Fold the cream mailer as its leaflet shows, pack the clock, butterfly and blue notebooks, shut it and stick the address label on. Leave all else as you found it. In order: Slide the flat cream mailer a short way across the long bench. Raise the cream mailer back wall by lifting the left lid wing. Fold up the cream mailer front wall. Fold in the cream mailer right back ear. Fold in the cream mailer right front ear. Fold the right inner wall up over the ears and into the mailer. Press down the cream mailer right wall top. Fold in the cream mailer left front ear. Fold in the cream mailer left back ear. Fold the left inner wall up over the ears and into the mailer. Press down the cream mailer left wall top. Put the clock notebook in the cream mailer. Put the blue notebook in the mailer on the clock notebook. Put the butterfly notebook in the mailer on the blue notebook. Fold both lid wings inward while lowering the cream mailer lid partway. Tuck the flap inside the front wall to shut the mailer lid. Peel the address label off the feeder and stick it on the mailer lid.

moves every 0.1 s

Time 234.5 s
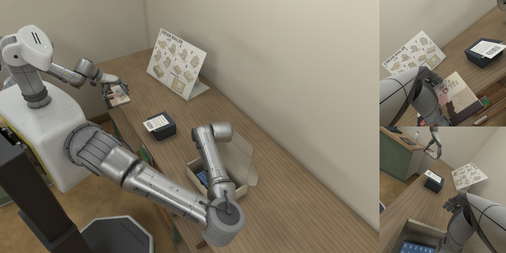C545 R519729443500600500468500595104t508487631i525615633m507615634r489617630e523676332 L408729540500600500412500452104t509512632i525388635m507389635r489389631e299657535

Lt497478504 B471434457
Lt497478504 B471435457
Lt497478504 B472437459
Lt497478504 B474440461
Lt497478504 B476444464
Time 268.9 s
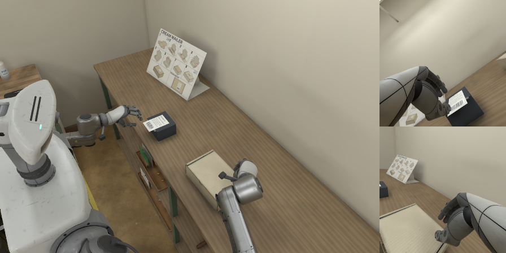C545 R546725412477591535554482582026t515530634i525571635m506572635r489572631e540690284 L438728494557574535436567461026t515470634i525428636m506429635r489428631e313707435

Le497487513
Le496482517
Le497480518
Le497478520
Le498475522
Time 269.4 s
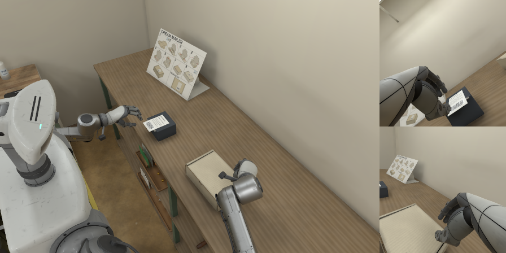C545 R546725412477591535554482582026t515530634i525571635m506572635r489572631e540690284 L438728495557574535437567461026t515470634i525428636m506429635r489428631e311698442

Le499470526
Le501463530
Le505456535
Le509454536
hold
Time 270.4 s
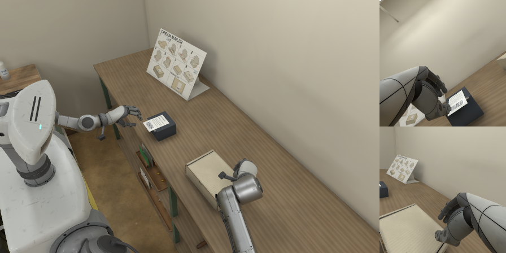C545 R546725412477591535554482582026t515530634i525571635m506572635r489572631e540690284 L438728494557574535436567461026t515470634i525428636m506429635r489428631e313677459

L511543507505500493500e515554489
L516540509504500494500e520550494
R499499499 L518522510502500497500e519529503
L518509510
L517503509500500500500t500499500i500502500m500501500r500502500
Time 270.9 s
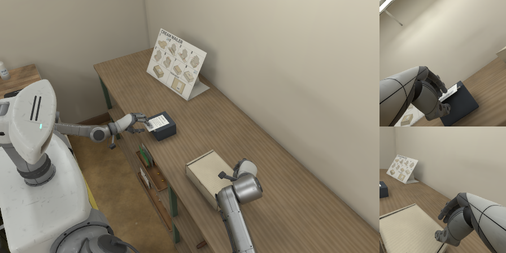C545 R546725412477591535554482582026t515530634i525571635m506572635r489572631e540690284 L446743500563567539442574465026t515470634i525428636m506429635r489428631e321696457

L511499506t501495500i500505500m500504500r500505500
Li500505500r500505500
Li500506500m500504500r500505500
L499497499t501497501i500506500m500504501r500505500
Lt500497501i500506500m500504501r500505500
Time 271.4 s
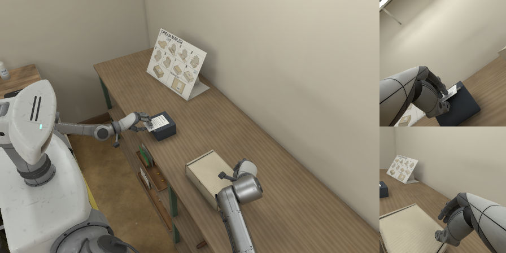C545 R546725412477591535554482582026t515530634i525571635m506572635r489572631e540690284 L449743502563568538442574465014t516465634i525436636m506434635r489435631e323698458

L500497499t501496500i500506500m500505500r500505500
Lt501494500i500506500m500506500r500505500
L500497499t501494500i500501500m500506500r500505500
Lt501494500m500506500r500505500
L501496499t501491497i499507498m500503498r500505500
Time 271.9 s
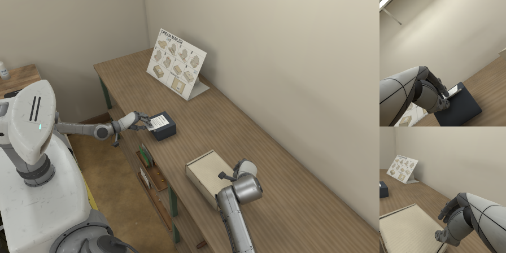C545 R546724411477591535554482582026t515530634i525571635m506572635r489572631e540690284 L449742501563567539442574465005t517461636i525440636m506440637r489443632e323698458

L501486499501500499500t501491496i499509497m500503497r500505500
L501475499501500498500t501490496i499510497m500505497r500502499
L499466498501500497500t500492498r500503499
L497460497t500491498
L497456497501500499500t500490497i498506498r500501500e493477507
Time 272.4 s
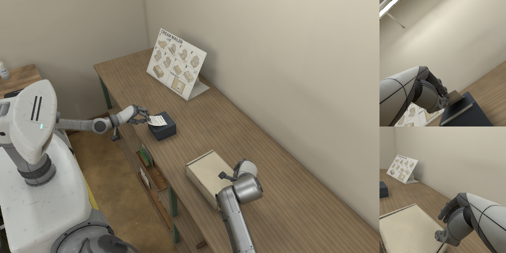C545 R546725412477591535554482582026t515530634i525571635m506572635r489572631e540690284 L449729502565565539444576466000t517457634i525445635m506443635r489447631e320693458

L498457497t500489496i498507497m500504498r500501500e494471511
L500472498t500488496i498508497m500505498e498480509
Lt500487496i498509497r500501499
Lt500486495r500502499
L499499499t500485494i497510496m499506497
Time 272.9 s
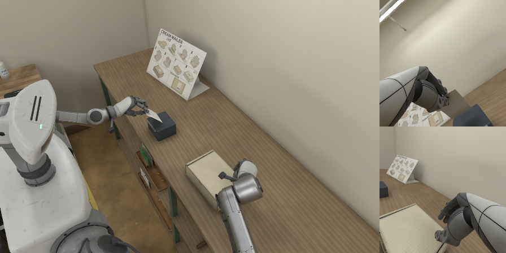C545 R546725412477591535554482582026t515530634i525571635m506572635r489572631e540690284 L449718501565565539444576466000t517456634i525445636m507443635r489449630e318685461

L502498496t500483493i497511495
L517498483t500482493i497512495m499507497
L533499468t500481492e527515518
L542499460t500480492i498513495e536522521
L543499459t500479491i498514494e541530517
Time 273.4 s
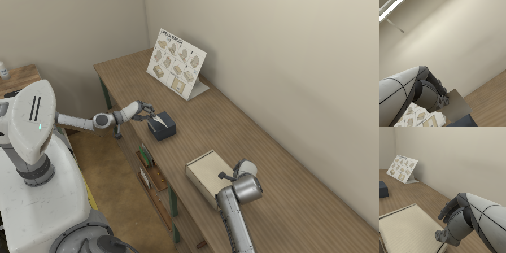C545 R546725412477591535554482582026t515530634i525571635m506572635r489572631e540690284 L460718491565565540445576466000t518456634i525445636m506444635r489450630e327691467

L542499459t500478491r500501500e544536511
L542498458t500477490i496514494m500508496e548540507
L542498459t500476489e552540503
L542499460t501475489i495514494m500509495r500501499e555540499
L542498460t501474488i495515493e557538494
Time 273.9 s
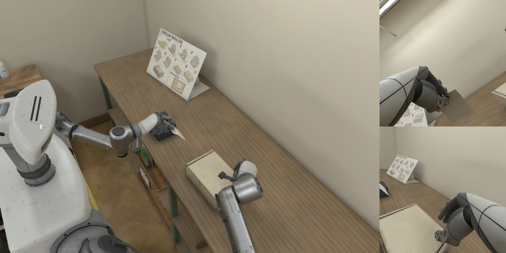C545 R546725412477591535554482582026t515530634i525571635m506572635r489572631e540690284 L482718470565565540445576466000t518455634i525445636m506443635r489451630e353711469

L542498459t501473488i496517492e559536490
L542499459t501473487i499520491e560532486
L542499460t500472487i499522490e560528483
L542498460t500471486i495519491m499510495e560524480
L541498460t500470485m499511494e558520477
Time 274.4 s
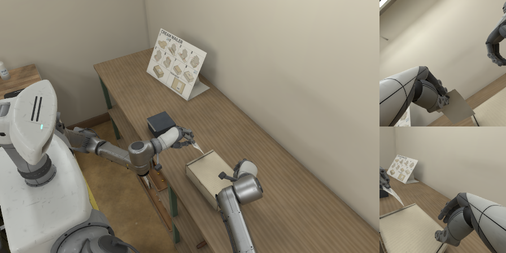C545 R546725411477591535554482582026t515530634i525571635m506572635r489572631e540690284 L505718449565565540445576466000t518455634i525445636m506443635r489451629e384728461

L541499460t501469485i495519491e556516475
L541499461t500469484i496521489m500511494e555512474
L541499461t500469485i496521490e553508473
L538499463t500469484e548504473
L524499476t500469484e530501483
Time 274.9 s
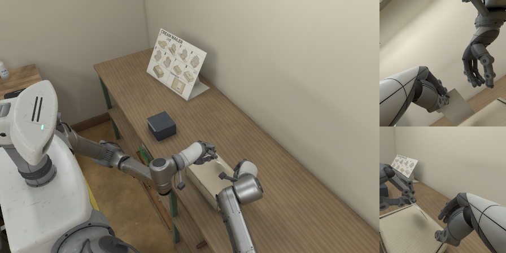C545 R547725411477591535554482582026t515530634i525571635m506572635r489572631e540690284 L527718428565565540445576466000t518455634i526445636m506443635r489452629e411734446

Lt500469484i494520490
L498499500t500470484
Lt499470484
L498499501t499470485i494519491
Lt499469485
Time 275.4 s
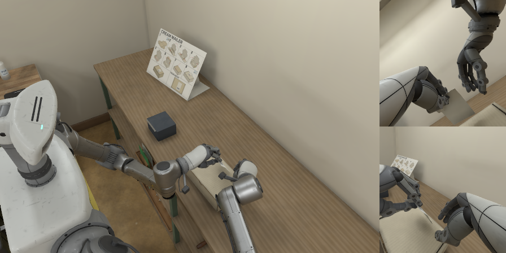C545 R546725411477591535554482582026t515530634i525571635m506572635r489572631e540690284 L529717426565565540444576466000t518455633i526446636m506443635r489452629e414734444

L499499501t499469485
L499499502t499469485
Lt499470485
Lt499470485
Lt499470485
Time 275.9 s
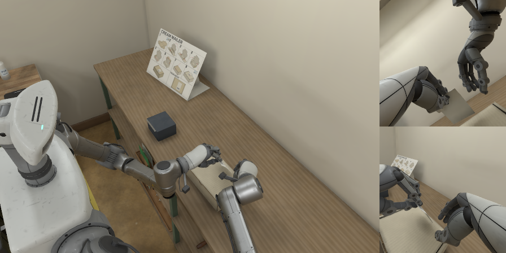C545 R546725411477591535554482582026t515530634i525571635m506572635r489572631e540690284 L529717426565565539444576466000t518455634i526445636m506443635r489452629e414734445

Lt499470485
L498507501t499470485
L498520503501500499500t499470485
L495528501501500498500t499470485
L489528496501500497500t499470485e483505498
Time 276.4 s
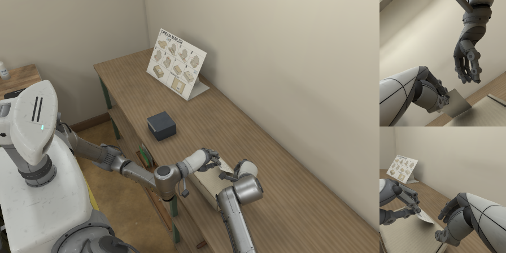C545 R546725411477591535554482582026t515530634i525571635m506572635r489572631e540690284 L528726427566564540446577467000t518455634i526445636m506443635r489452629e410735444

L484525491502500496500t498470485e482505498
L483524490503500495500t498470485
L486523491503500496500t498470485
R499499500 L489521493t498470485i494519490
L493514496t498470485
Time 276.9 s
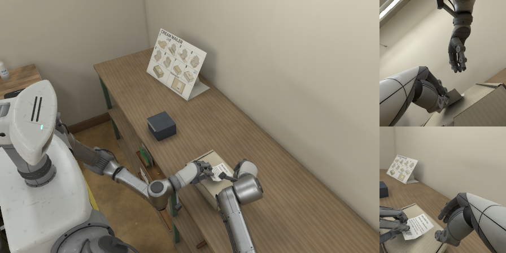C545 R546725411477591535554482582026t515530634i525571635m506572635r489572631e540690284 L521738422569558543451581470000t518455634i525445636m506443635r489451629e401738442

L496506498t498470485i494520490
Lt498470486r500501500
Lt498471486r500502499
Lt497471486
R497501504498494498500t501504500i500497500m500497500r500497500 Lt497470485r500503499
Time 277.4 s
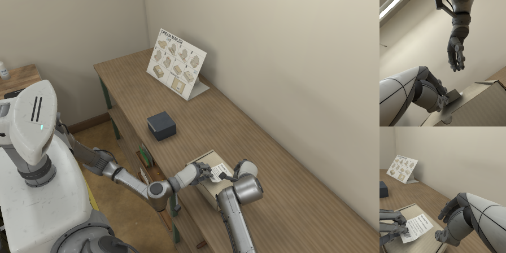C545 R546725411477591535554482583026t515530634i525571635m506572635r489572631e540690284 L521738422569558543450581470000t518455634i525445636m506443635r488451630e401739441

R494504509495483495500t501505500i500495500m500496500r500496500 L499500500500498500500t497470485
R492505514493474493500m500496500r500496500 L498500500500496499500t497470485
R491505516492471492500t500504499m500499500 L498500499500496499500t497471485r501503498
R490505516492471491500t501511497i499495498m500497499 L498499499500496500500t497471486r501504498
R489506515491471491500t500501500i500499500m500501500 L498499499500496500500t497471485
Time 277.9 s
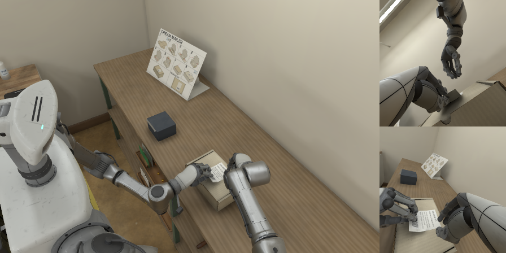C545 R543729418478597511508490599009t517540633i524564634m506567635r489567631e548673297 L521738422567558547453582467000t518455634i525445636m506443635r489452630e402740438

R489506514491471492500t499497501i500501501m500499501 L498499499499496500500t496471485r500503499
R489505515491471492500m500500501 L499500499t496471485
R489506515492471492500i500501500 Lt496471485r500503498
R489506515492471492500 Lt496470486
R489507513492474492500 Lt496470486
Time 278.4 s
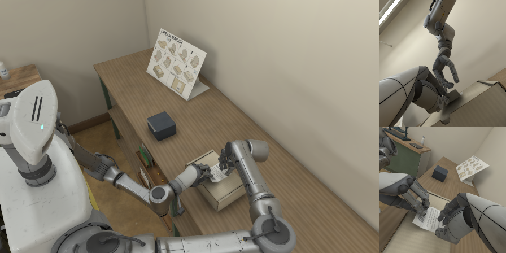C545 R538733424492599488457507590016t516535634i525566635m506567636r489567631e548666321 L521739422566558549454582465000t518455633i525445636m506444635r489452629e403741435

R490509510494480494500 Lt496471486
R493512506496488496500 Lt496471486
R496514503 Lt496471486
R497515502500499499500 Lt496471486
R496516501 Lt495471486m500510495
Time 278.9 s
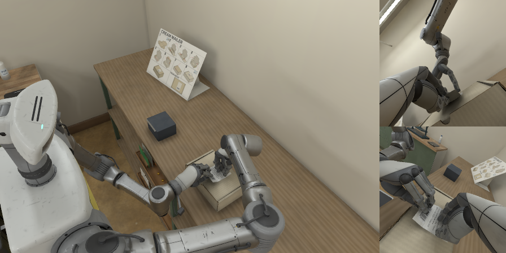C545 R536740427499598483444514582016t516535634i525566635m506567635r489567631e545669332 L521739422566558548454582465000t518455634i525445636m506444635r489452629e403741436

R497512500 L499498500t497485494i497510496m500505498r500502499
R498508499 L500497501t500499500i500501500m499500500r500501500
R500507498 L502495502t500501500i500500499m499499500r500499500
Ri501504502m500504502 L502494502i500500499m500499500
Ri501505502m500505503 L501495502r500501499e505498505
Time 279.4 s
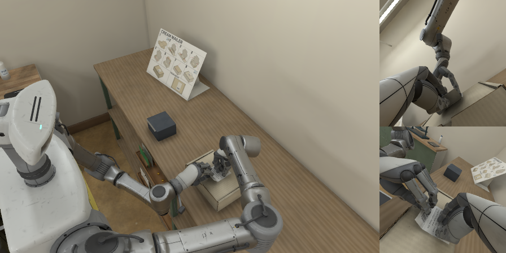C545 R535741428499599484444513582012t516535634i525563634m506563634r489566631e544670332 L521737422565558548454581465000t517459634i525445635m506443635r489451630e403741436

Ri501506502m501506503r499502501 L500497501r500500499e504498505
Lt500500499i500496501m500496500r500497500e502499502
Ri501507502m500507504 Lt499505499i500490500m500492500r500488502
Rm500507504r500502501 Lt498510499i500487500m500489500r500487501
Ri500508502m500508504 Lt498512499i500489500m500490500r500485501
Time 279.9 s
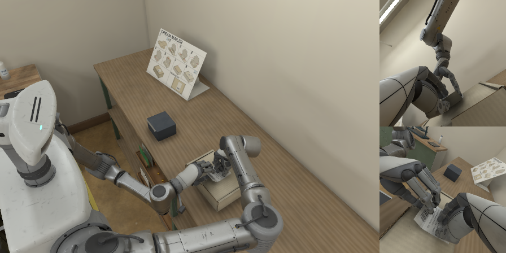C545 R536741428499599484444513582014t516535634i525565635m506564634r488567631e544670332 L522737422566558548454581465018t516467634i525433635m506433635r489439630e404740437

Rm500508504r500502501 Lt498510499
Rm500509504 Lt499507499r500492501
Ri501507502 L498499499t499503500
Ri501508502m500509504 L495498497
Rm500510505r501502501 L493497495t500499501
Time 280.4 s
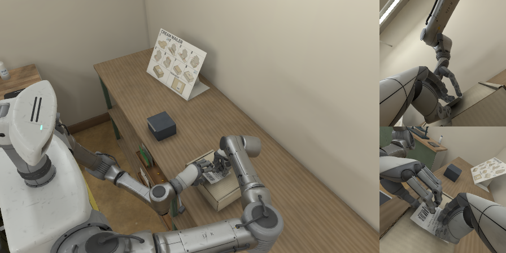C545 R536741427499599484444513582014t516535634i525566635m506565634r488567631e544670332 L521737422566558549454582465030t514475634i525429636m506429635r489429631e404740437

L491497494t500498501
L490496493t500498500
R499508498m500511505 L488495492t500498500
L488495492t500498499
L488494491t500498499
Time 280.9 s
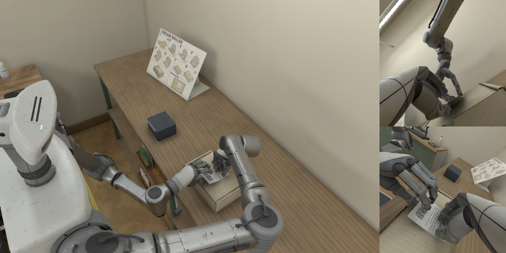C545 R535741428499599484444513582016t516535634i525569636m507565635r489569632e544670332 L517736420566558549454582465026t515471635i525429636m506429635r489429631e401741436

Rm500512505r499500500 L489494492
Ri500504501 L492495493t500499499
Ri500503501r500499499
Ri500502501
Ri500501500
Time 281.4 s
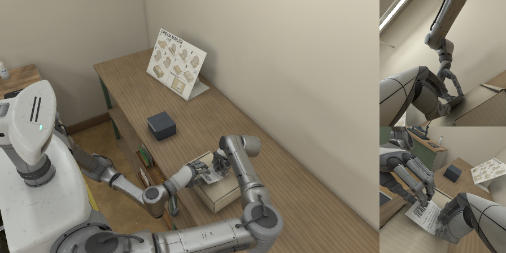C545 R535741428499599484444512582017t516535634i525570637m507566635r489568631e544670332 L516735419566558549454582465025t515471634i525429636m506429635r489429631e400742435

Rm500512505
Ri499500500
Ri499499500
Rm500513505
R502510498i500498500
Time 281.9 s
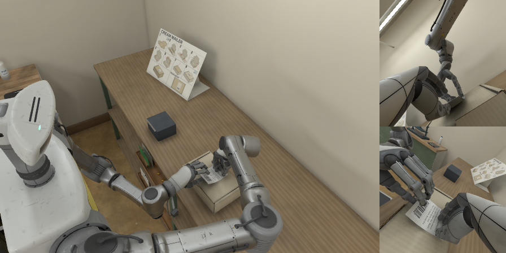C545 R535741428499599484444512582017t516535634i525569636m506566635r489568631e544670332 L515734418566558549454582465025t515470634i525429636m506429635r489429631e400742435

R503513498 Lt500499501
R504514498i500497499m500514505 L499500499
L498501498
R504513498i499497499 L496501497
Rm500515506 L496501497
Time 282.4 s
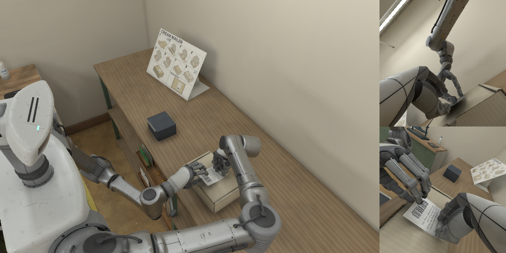C545 R535741428498599485444512582015t516535634i525567635m507565634r489568631e544671333 L513735417566558548454582465024t515469635i525429636m506429635r489429631e399742434

R504512498498500499500m500516506 L496501497
R504512498 L496501497
Rm499517507 L497501498
L499500499
Rr499500501 L500500500
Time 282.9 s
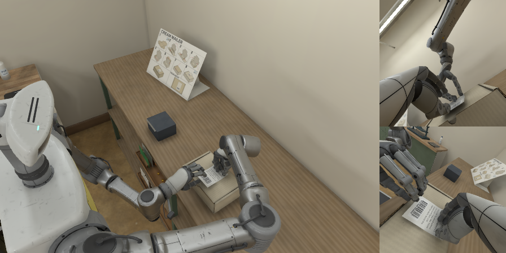C545 R535741428499599485444512582014t516535634i524565635m506565634r489567631e544671333 L512735416566558548454582465024t515469635i525429636m506429635r489429631e397743433

Ri500501501m499518508
hold
hold
Ri500502501m500519508
L502501501
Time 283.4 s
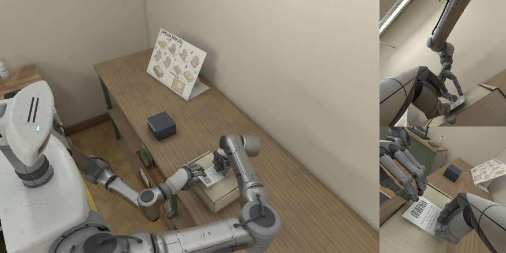C545 R536741428499599485444512582014t516535634i524565636m506566634r488567632e544671333 L512735416566558548454582465024t515469635i525429636m506429635r489429631e397743433

hold
R503513497i500503500r501501500
Ri501503500
hold
L501501500
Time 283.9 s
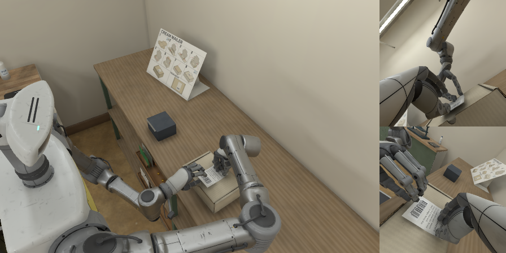C545 R536741428499599485444512582015t516535634i525567635m506566634r489568632e544671333 L512735416566558548454582465024t515469635i525429636m506429635r489429631e398743433

R501511497 L497500497e499499502
R496502495 L480495488e489502498
R489494491498500500500r500499500 L464491483500502501500t500502500i500498500m501499501r500498500e476503498
R478491486i500499500m501518506 L460491498499506504500t499505500i500495500m501495501r500495500e465497515
R471491482m501513503 L463492519498510507500t499508500i500492500m500492500r500492500e460485536
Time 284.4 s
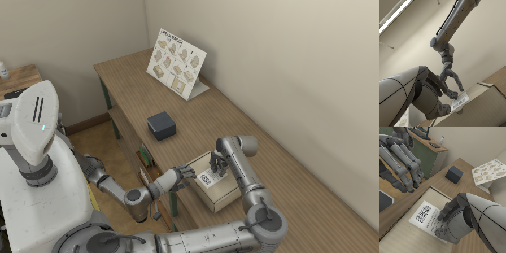C545 R531738424500599484444513581024t516535634i525567636m506582641r489567632e546668329 L499733414566561544448579467031t515473635i525426636m507426636r489426631e389743435

R468495480m501503500 L467494534497512508500t498510500i500490500m500490500r500490500e457474550
R470501481m500488497 L469495538496513508500t499508500i500492500m500492500r500492500e456464555
R482512487499499501500m500484495 L470495538496513509500e456455556
R494517494m500487495 L470495537496512509500e456446554
R499513498m500494497 L471495537496512509500e457438551
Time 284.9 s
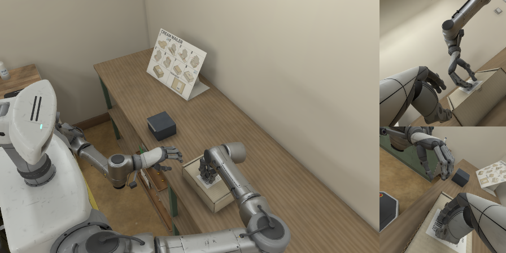C545 R521741419500599483443514581016t516534634i525567636m507566634r489567632e547669324 L483731433563574524430567476049t513482635i525417636m507417636r489416631e366723463

R500505498 L471495538496513508500e456429546
R500497497 L471495537496513508500e458424538
R501489496499501500500t500498500i499503500m500504502r499504500 L474496533497512508500
R503477494500502500500t499495500i500506500m500507501r499507500 L484496519498507505500
R506471488502504500500t499491500i500509500m500509500r500509500 L494498506
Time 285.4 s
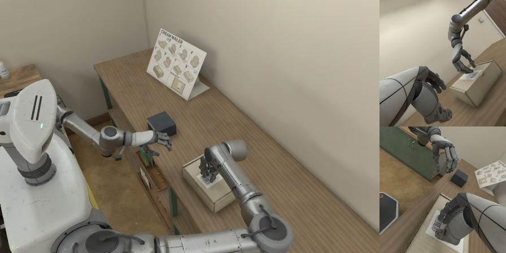C545 R522735418499599483445514582023t515531635i525571635m507571636r488572631e547667322 L472729448556582508419557487049t513482635i525417636m507416636r489416631e347689480

R513476475505509500500t498490500i500510500m500510500r500510500e508486464 L499499499
R521484461507514500500t498489500i500510500m500510500r500510500
R525487454508517500500t499492500i500508500m500508500r500508500
R526488453508518500500
R525489454508518499500
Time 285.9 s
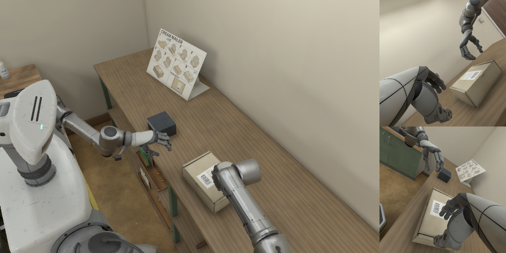C545 R533727398498600497469502595049t513519635i525583635m507584636r488584632e549662294 L472729447556582509419557487049t513482635i525417636m507416636r489416631e346689480

R525489454508517499500
R525489454508517500500
R523490458507516500500
R513494474505510500500
R504498490
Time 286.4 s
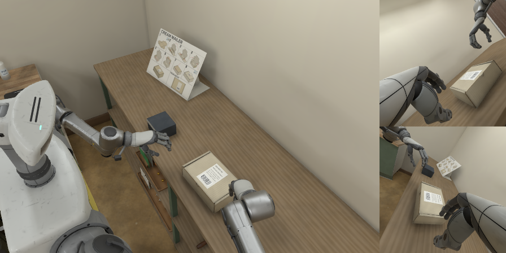C545 R542722380499600509493491599049t513518635i525584635m507584636r489584632e542659265 L472729447556582509419557487049t513482635i525417636m507416636r489416631e346689480

hold
hold
hold
hold
L498499498
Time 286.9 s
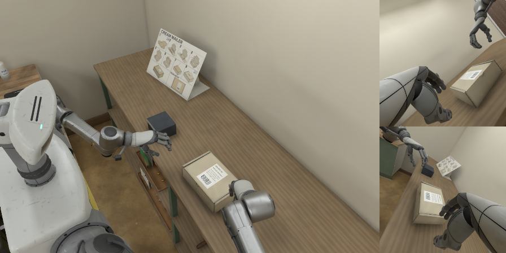C545 R543722380499600509493491599049t513518635i525584635m507584636r489584632e542659264 L472729448556582509419557487049t513482635i525417636m507416636r489416631e346689480

L498498498
hold
L499499499
hold
hold
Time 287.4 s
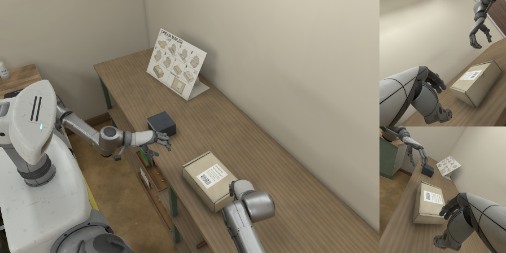C545 R543722380499600509493491599049t513518635i525584635m507584636r489584632e542659264 L471729447556582509419557487049t513482635i525417636m507416636r489416631e346689480

hold
hold
hold
hold
hold
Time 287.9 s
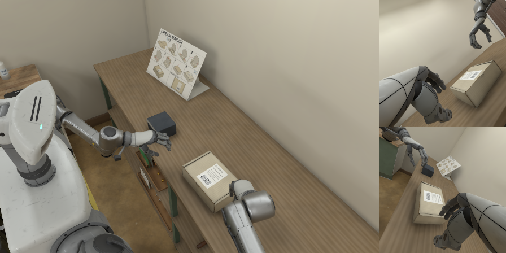C545 R543722380499600509493491599049t513518635i525584635m507584636r489584632e542659264 L471729447556582509419557487049t513482635i525417636m507416636r489416631e346689480

done
